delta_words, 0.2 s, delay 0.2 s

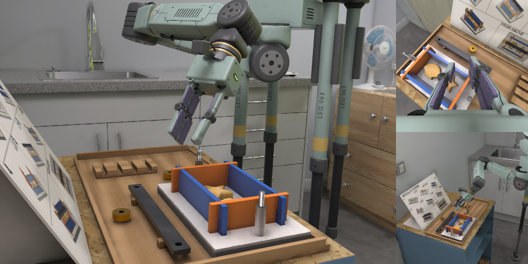R -12 155 685, -37 76 -53, -82 -1 57, 31. Base. Camera 1095, 0 22 98, 100 -2 0

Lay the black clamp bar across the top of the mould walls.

R left 17 down 11 near 21 tipaway 1 ccw 18 tipright 1 B500500500
